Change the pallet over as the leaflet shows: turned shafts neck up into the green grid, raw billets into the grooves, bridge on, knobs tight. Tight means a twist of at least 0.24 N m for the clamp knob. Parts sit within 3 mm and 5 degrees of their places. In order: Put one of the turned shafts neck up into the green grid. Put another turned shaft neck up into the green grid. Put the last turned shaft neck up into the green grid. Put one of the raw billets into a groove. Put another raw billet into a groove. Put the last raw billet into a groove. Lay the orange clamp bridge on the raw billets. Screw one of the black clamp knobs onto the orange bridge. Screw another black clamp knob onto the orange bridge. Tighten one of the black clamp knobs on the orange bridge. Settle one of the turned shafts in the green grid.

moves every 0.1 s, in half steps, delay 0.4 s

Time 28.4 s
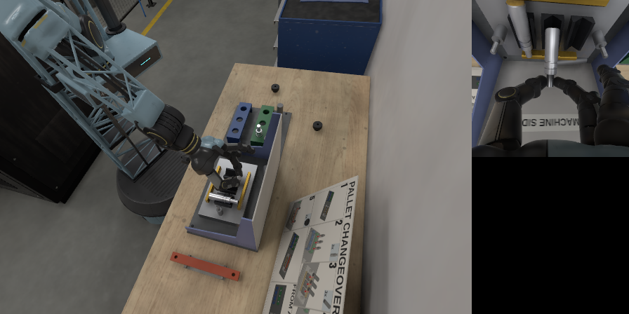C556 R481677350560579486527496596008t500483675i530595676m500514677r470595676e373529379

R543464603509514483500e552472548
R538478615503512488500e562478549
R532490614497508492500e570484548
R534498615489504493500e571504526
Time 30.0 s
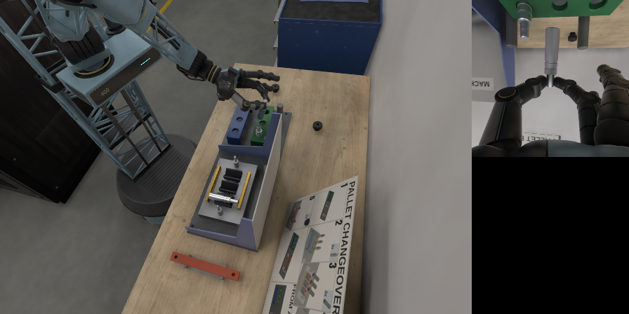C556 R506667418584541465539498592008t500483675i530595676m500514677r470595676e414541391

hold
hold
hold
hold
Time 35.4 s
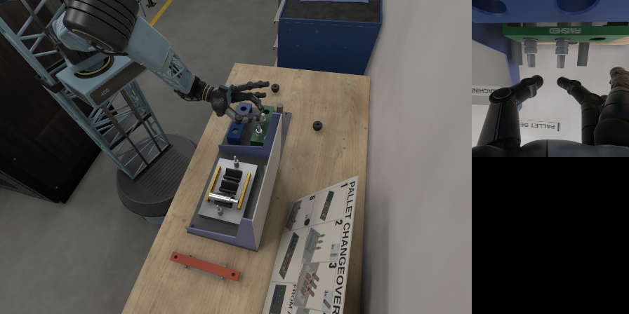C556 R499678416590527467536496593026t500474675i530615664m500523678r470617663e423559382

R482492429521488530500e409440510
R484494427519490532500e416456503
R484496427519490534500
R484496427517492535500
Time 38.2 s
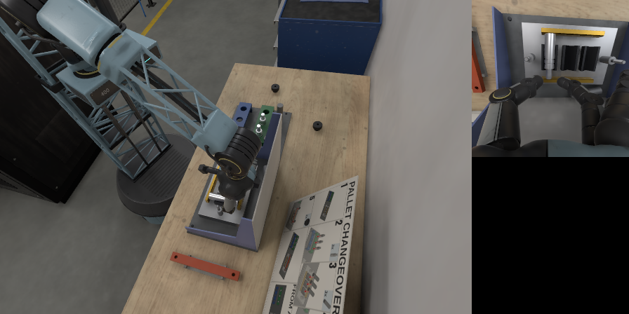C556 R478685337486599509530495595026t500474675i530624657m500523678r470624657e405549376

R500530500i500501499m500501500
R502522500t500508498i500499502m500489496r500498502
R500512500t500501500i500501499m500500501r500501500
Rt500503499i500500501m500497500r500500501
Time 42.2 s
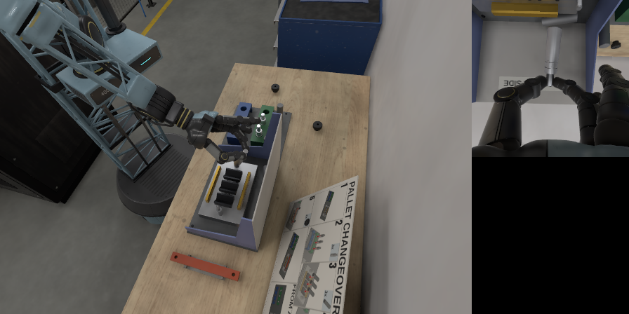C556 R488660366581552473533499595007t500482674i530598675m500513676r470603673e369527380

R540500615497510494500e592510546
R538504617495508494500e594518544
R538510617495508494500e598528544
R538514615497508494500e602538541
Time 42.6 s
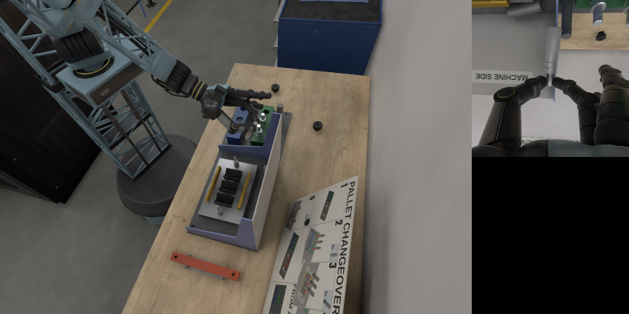C556 R497658390581548466538499592007t500482674i530598675m500513676r470603674e387523391

R535524607497508494500e606550539
R530536596497508494500e603562535
R522548572e590568524
R516552545500504496500e573566512
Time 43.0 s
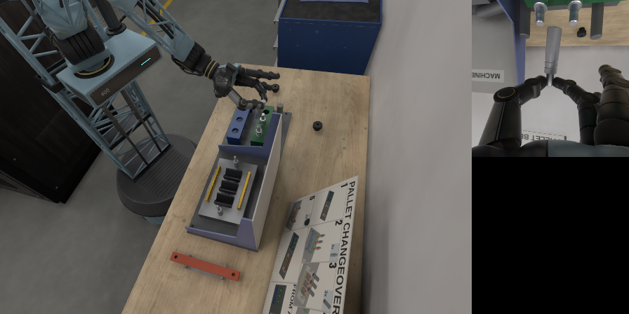C556 R505659414581543460544499590007t500482674i530598675m500513676r470603674e406527401

R506544520500502498500e550552502
R503532508e528534498
R500516502
hold
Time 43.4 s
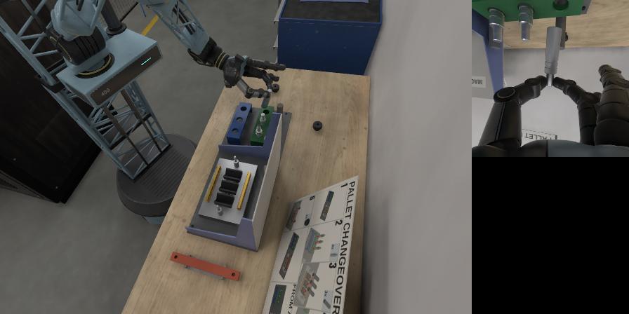C556 R511667432580540456548499588007t500482674i530598675m500513676r470603674e427539408

hold
hold
hold
R502502500494498503500
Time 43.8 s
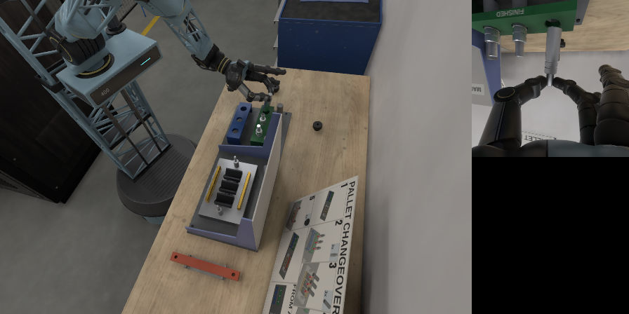C556 R512673434580540455549499587007t500482674i530598675m500513676r470603674e435547408

R502506498490496505500
R502508498492496505500
R502506498
R504504498
R508504497
R508502495500500498500
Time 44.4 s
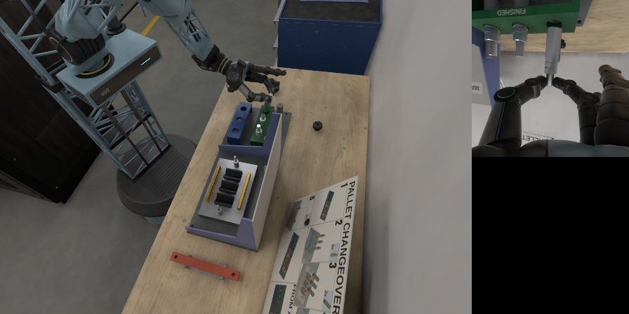C556 R512674434580539455548503588007t500482674i530598675m500513676r470603674e436547409

R502502498497500494500
R492504503495500490500
R487510507491500485500
R483512510488500481500e543558506
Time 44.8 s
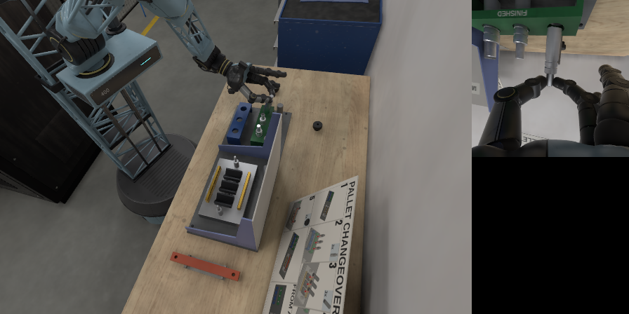C556 R513675434580540455547504588007t500482674i530598675m500513676r470603674e436548409

R483512510488500479500e545564508
R483510510488500481500e543560512
R485510507490500483500
R490508505
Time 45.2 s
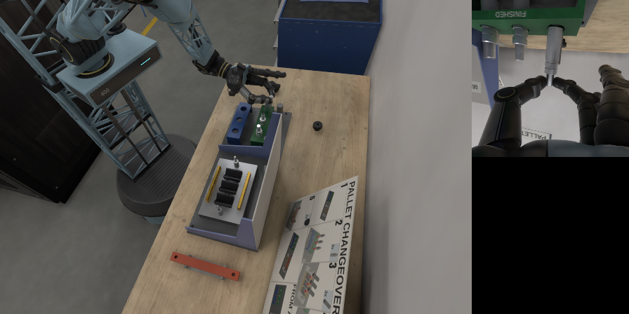C556 R512676434583533454547504588007t500482674i530598675m500513676r470603674e440553410

hold
R498498500498502498500
Rt500514494i500498501m500477489r500504497
hold
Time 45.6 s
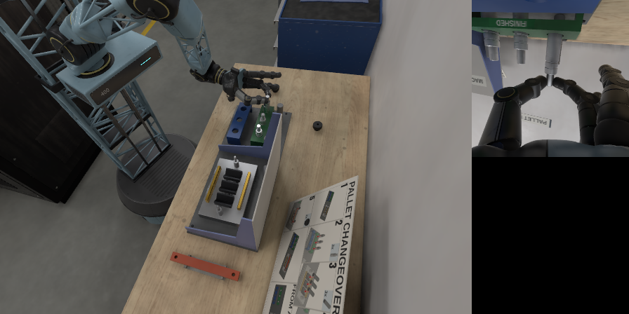C556 R509678436586518453547504588007t500482674i530598675m500513676r470603674e448564412

R500502500t500513495i500497501m500479490r500504497
R500510500t500507498i500497501m500487495r500504498
R500520500t500509497m500485494r500506497
R500526500t500507497i500498500m500488495
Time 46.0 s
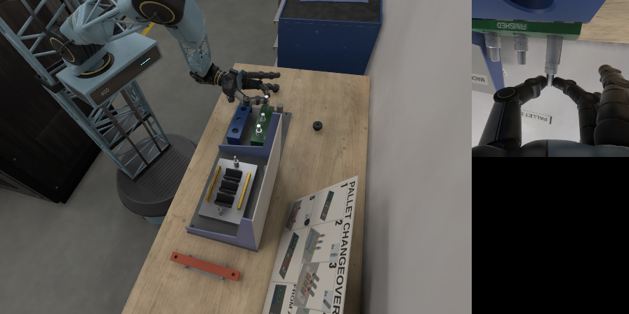C556 R508678436586516452548504588008t500482674i530597676m500513676r470602674e450567412

R500528498i500499500r500504497
R500524498i500501499r500501499
R500520498t500509497m500486495r500498501e508522495
R500514500t500511496m500483493r500496502e503516494
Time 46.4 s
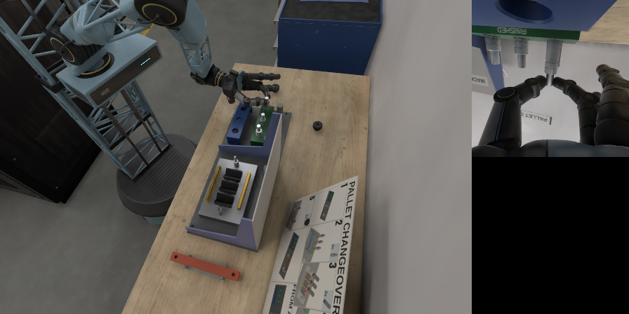C556 R508681436586516452548504588009t500481675i530594677m500513676r470603674e451569413

R500510498t500514495i500501500m500480491r500496502
Rt500516493m500476488r500496502
Rt500517492m500473486r500496502
R500500500t500519491m500470483
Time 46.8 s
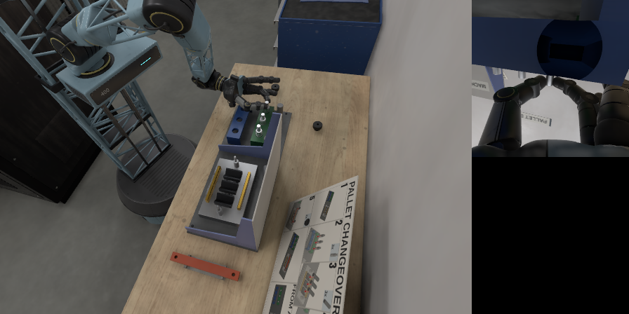C556 R508686436586516452548504588009t500481675i530593676m500513676r470605672e453574413

Rr500497501
Rt500515494m500476489
Rt500505498m500492497r500501500
R500502498t500499500m500500501r500502499
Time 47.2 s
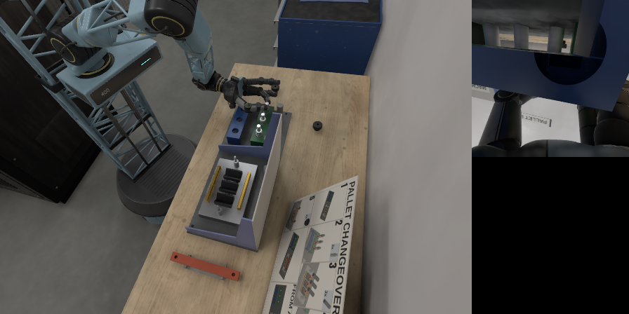C556 R508687436586516452548504588008t500482675i530595676m500513676r470600674e454575412

Rm500501500
Rt500499500
Rt500499500m500500499
R500498500t500497500m500502499
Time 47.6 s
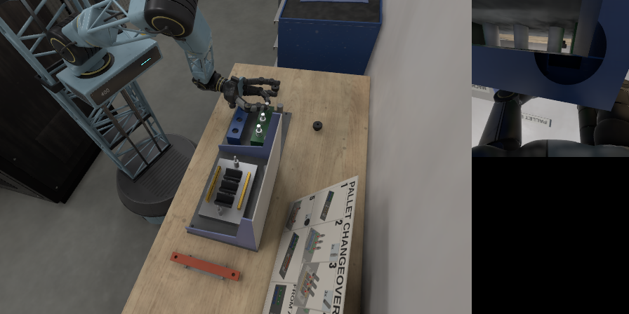C556 R508687436586516452548504588008t500482675i530594676m500514676r470598675e454575412

R496486502t500492500i500510495m500508500r500509495
R491470507t500488501i500517491m500514501r500516491
R485454509502498504500i500519488r500518488
R485446507503498508500i500516489m500507501r500513491e465432495
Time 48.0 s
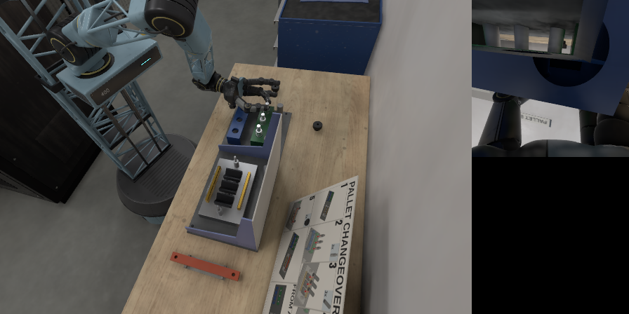C556 R508687436586516452548504588013t500480675i530594676m500516677r470599674e454576412

R490456503505498512500i500513490r500509493e459430490
R498472500509496515500i500509493r500509492e455434486
R502484498512494523500i500506495r500505495e440422481
R506488495517490531500r500503497e424410480
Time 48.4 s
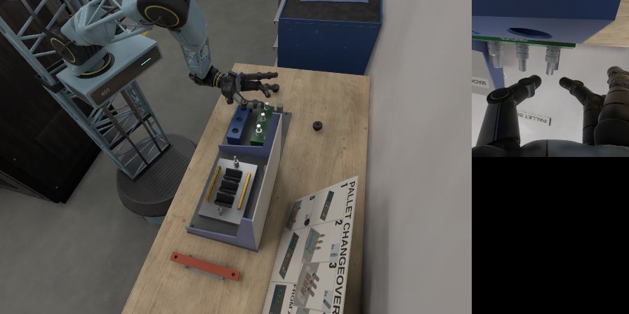C556 R506680437586518453547504588036t500469676i530612666m500529677r470615665e451569413

R507492493519488536500e412404480
R509494491521488538500e410410484
R511500491519488532500
R515502493516490525500
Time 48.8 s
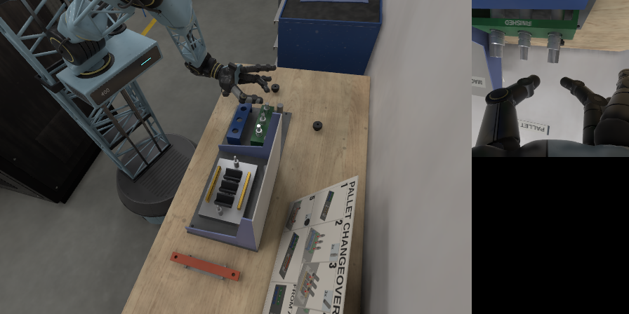C556 R506675437584533457544505590039t500468676i530623658m500530678r470623658e442555410

R523512490512492517500
R531522487509494511500
R531526487
R525520490502500504500
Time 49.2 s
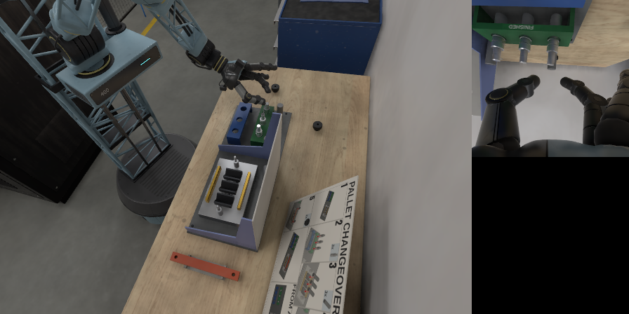C556 R508676436577556469535503593039t500468676i530624657m500530678r470624657e426538407

R512510495
hold
hold
hold
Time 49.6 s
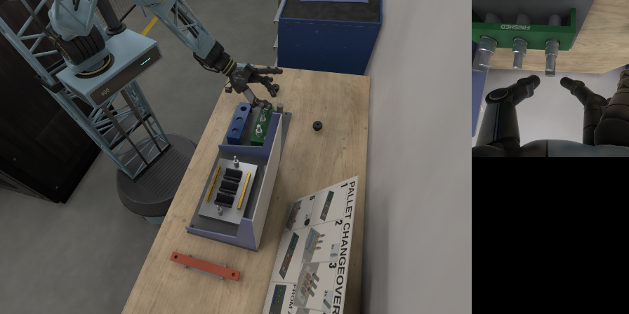C556 R514680434573563474532501595039t500468676i530624657m500530678r470624657e424537405

R500500502
Re499506492
hold
hold
R510508497
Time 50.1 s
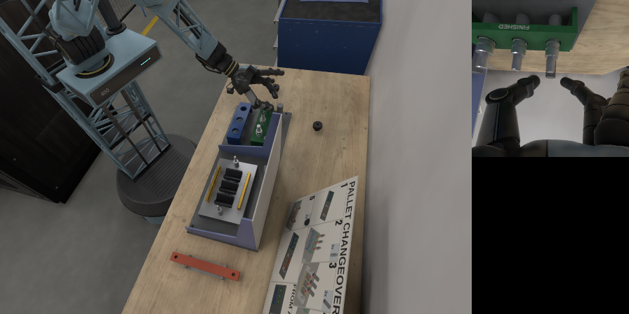C556 R515681433573564474533501595039t500468676i530624657m500530678r470624657e425538405

R518518494
R523522492
R523522492
R520518494
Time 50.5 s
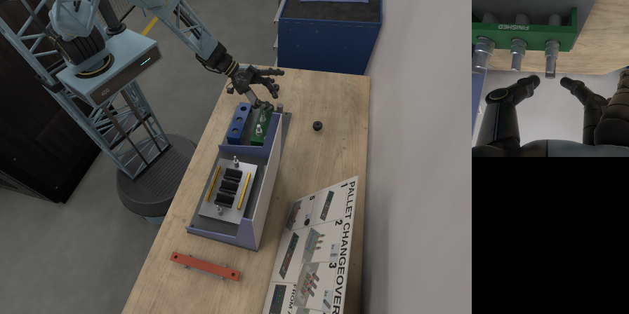C556 R515681433573564474533501595039t500468676i530624657m500530678r470624657e424539404

R516514495
hold
R502500498
hold
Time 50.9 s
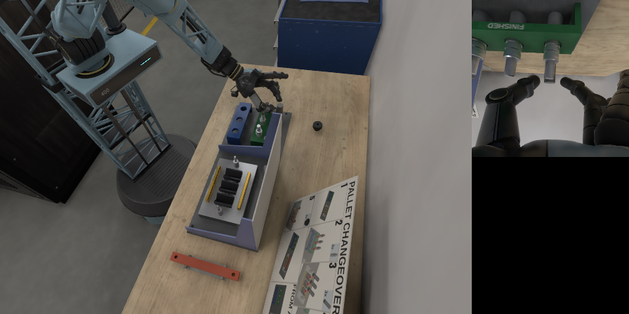C556 R519685432573564474533501595039t500468676i530624657m500530678r470624657e428543403

hold
R500500500t500502500m500499500
R502500500t500505500m500496500
Rt500508500m500492500
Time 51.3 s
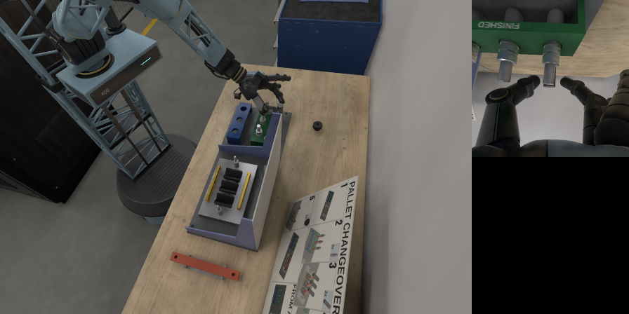C556 R521687431573564474533501595039t500468676i530624657m500530678r470624657e429545403

Rt500510500m500490500
R498500500t500504500m500497500
Rt500506498i500498502m500491497r500498502
Rt500514495i500494505m500479492r500494505
Rt500522491i500493506m500468485r500493506
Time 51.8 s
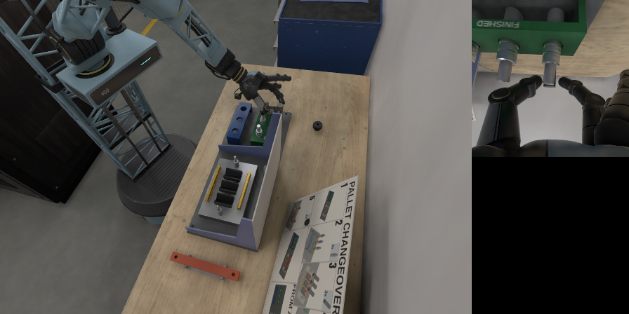C556 R522687431573564474533501595028t500473676i530624657m500525678r470624657e430545403

Rt500522491i500492506m500468485r500492506
R500496500t500523490i500492506r500492506
R500484500i500492506m500468485r500492506
R498466498502502498500i500492505r500492505e476474500
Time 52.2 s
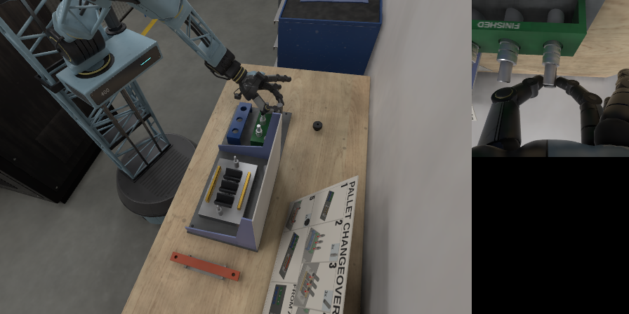C556 R521687431573564474533501595018t500478675i530621660m500519677r470621660e430545403

R489442491510506495500i500492505r500492505e453458492
R480428482519514490500i500492505r500492505e435446490
R471430470533522485500i500492505r500492505e429442494
R463446463542530480500i500492504r500492504e434448498
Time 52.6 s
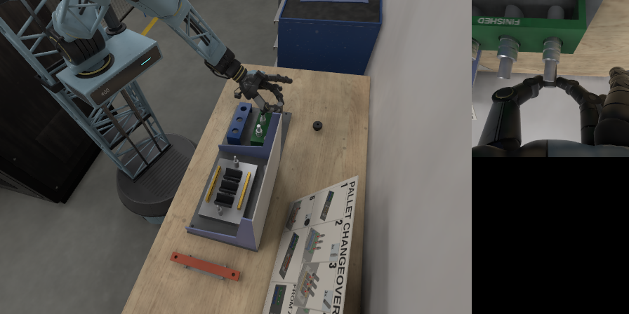C556 R522685431573563474533501595017t500479675i530611667m500519677r470611667e429544404

R458466455548532478500e443462491
R458482453550532478500e450480480
R458490451550532478500i500497501r500497501e453490472
R456494452552534479500e453492472
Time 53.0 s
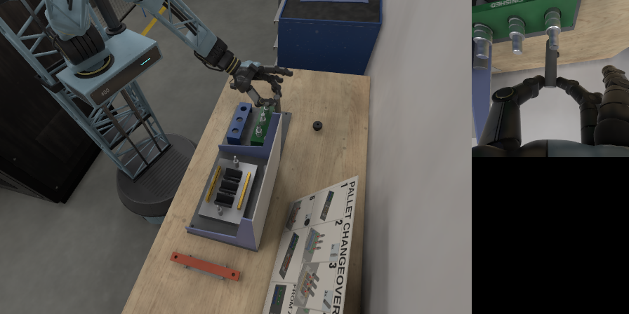C556 R517671427575562476543481588017t500479675i530601674m500519677r470601673e417534402

R454494452553534481500e453492472
R455496448555534483500e451492472
R455498446557534483500e450492476
R455498444557534485500e448492478
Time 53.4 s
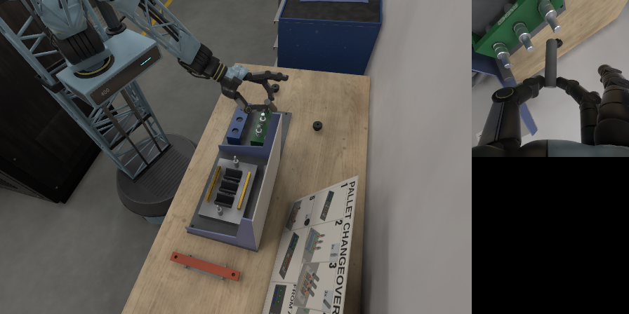C556 R508667417579557479556445562017t500479675i530596676m500519677r470596676e406528399

R453500444559536489500e448488482
R453500444559536491500e448488484
R455502442558538495500e449488488
R456502438558538497500e451486494
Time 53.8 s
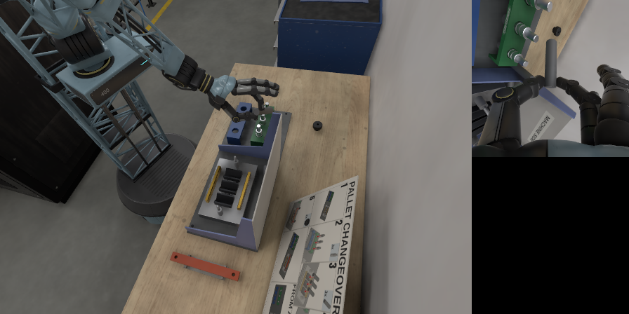C556 R498667406581555482558421519017t500479675i530595676m500519677r470595676e396526393

R460504435558540499500e451486496
R460508431559544505500e442494485
R459508423559548509500e427504468
R459508415559552511500e427508466
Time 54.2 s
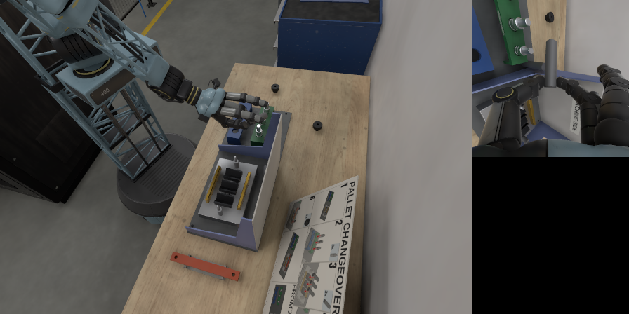C556 R489667394580558484552421469017t500479675i530595676m500519677r470595676e385524390

R456512411558554515500e442506477
R452514414552556520500e470496501
R444516412544556522500e500484522
R440516415534554523500
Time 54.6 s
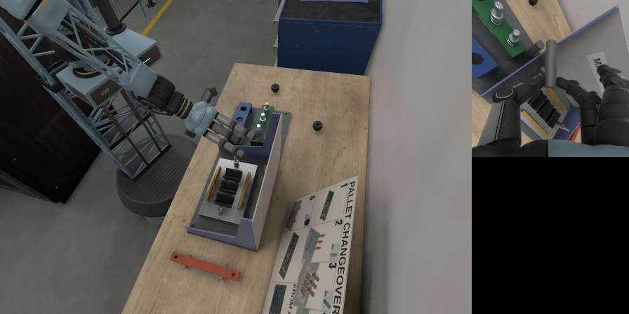C556 R480669378572568486536446424017t500479675i530595676m500519677r470595676e372523386

R441518419524550526500
R446522430516544525500
R461530445510534519500
R474534460505524514500
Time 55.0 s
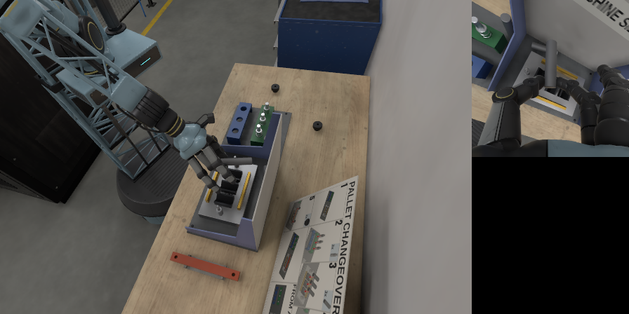C556 R468673359556582487504482402017t500479675i530595676m500519677r470595676e365522385

R488534477501512508500
R499524492498504504500
R502512500
R500502500498500502500
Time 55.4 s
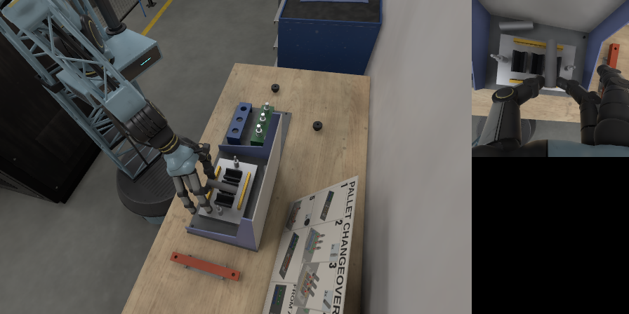C556 R458679346539591484477493403017t500479675i530595676m500519677r470595676e375520391

hold
hold
R500500502
hold
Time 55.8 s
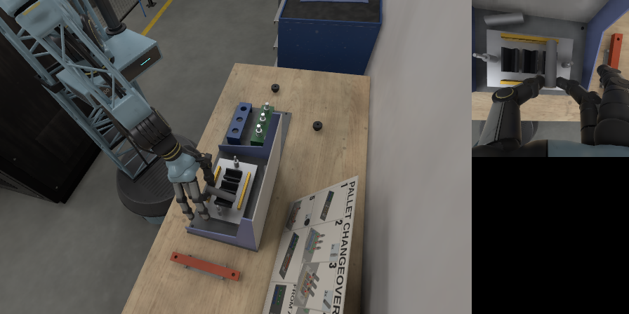C556 R457683344536592483473493404017t500479675i530595676m500519677r470595676e381522391

hold
hold
R500514500500500496500
R502526502499502494500
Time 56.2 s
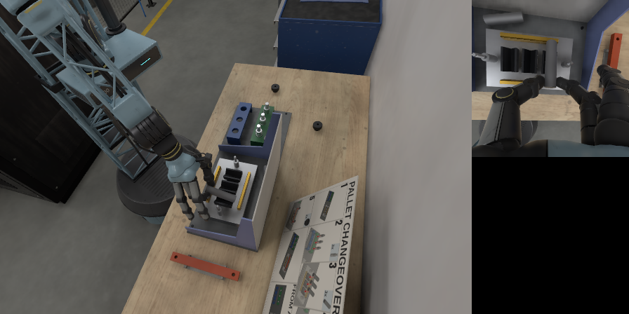C556 R457683344535592483474492404017t500479675i530595676m500519677r470595676e382522392

R500534500499502494500
R502530500499500494500
R502524500499500492500
R504514498497500490500
R502512500497500488500
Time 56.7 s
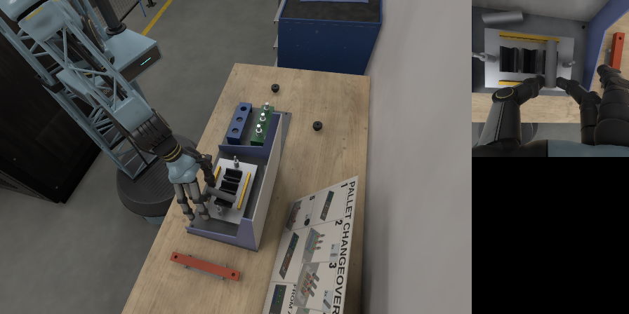C556 R457686344537591483473493404017t500479675i530595676m500519677r470595676e382524389

R500510500497500486500
R498510500497500486500
R498510500497500484500
R500510500497500484500e454530460
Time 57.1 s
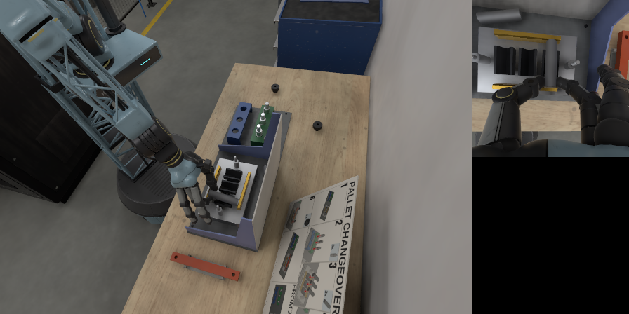C556 R458691344541589482472493404017t500479675i530595676m500519677r470595676e379529382

R500508500497500486500e463528467
R502504502497500492500
R502502500
hold
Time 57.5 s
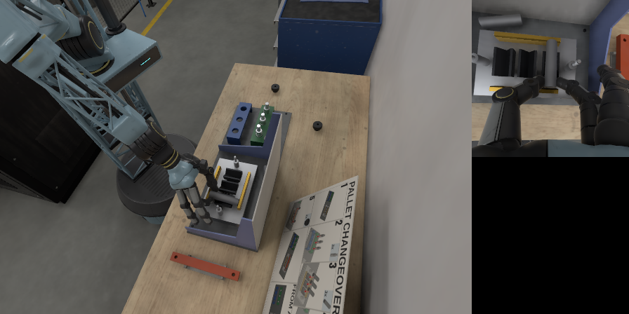C556 R458693344550584479472493404017t500479675i530595676m500519677r470595676e370534374

hold
R502502500t500517493m500475490
R502504500t500506498m500491497
Rt500499500m500500501
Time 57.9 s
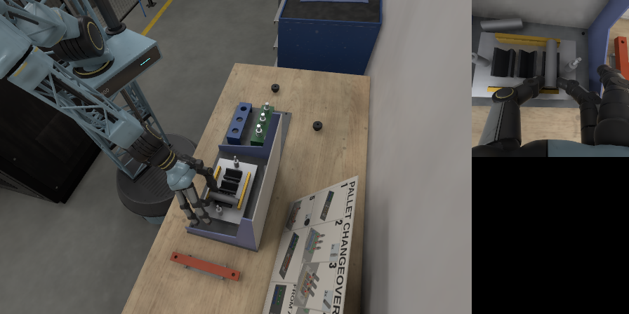C556 R458694344555581478471493405017t500479675i530595676m500519677r470595676e365537370

Rm500501500
hold
R502500500t500500499m500502500
R502486502t500498500m500504501
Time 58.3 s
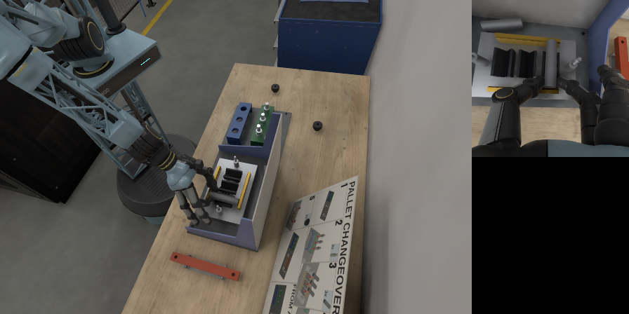C556 R458694344555581478471493405018t500478675i530595676m500519677r470595676e365537369

R503470506500502500500t500493500i500510495m500508501r500510495
R508454517500508500500t500491500i500517491m500509501r500517491
R519448532500514502500t500493500i500517490r500517490
R534456545500520502500i500516489r500516489e563446573
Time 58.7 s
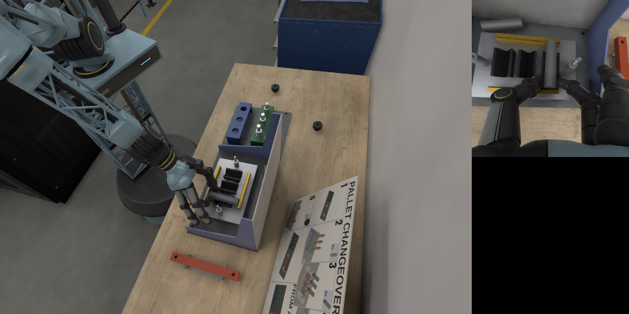C556 R458694344555581478471493405022t500476675i530595676m500521677r470595676e365537370

R541470557500526500500i500513490m500501500r500513490e572460568
R545480560500530500500i500510493r500510493e576472562
R548484564498532500500i500506495r500506495e575482554
R550488568496534500500e568492542
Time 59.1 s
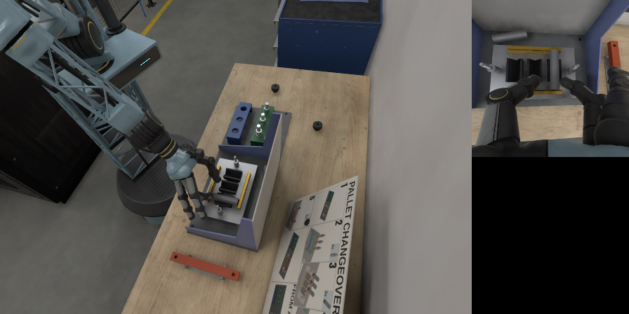C556 R461685348553581474464493407038t500468675i530612667m500530678r470612667e368529378

R550490570496534498500e565502533
R553490574496534496500e571506536
R557490577494534497500e584510543
R561492583492536495500
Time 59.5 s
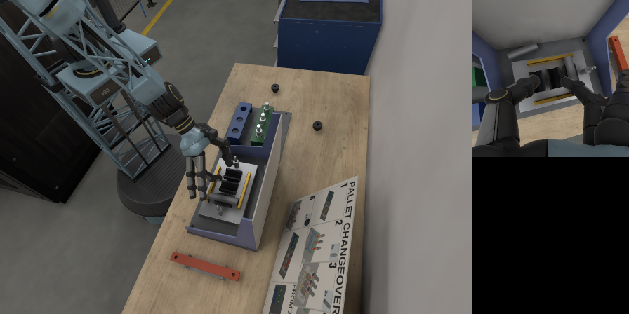C556 R470680361547580463445494417040t500467675i530624658m500530678r470624658e382523390

R564494587489538493500
R566494589489538491500
R566494593489538489500
R564496585487536487500
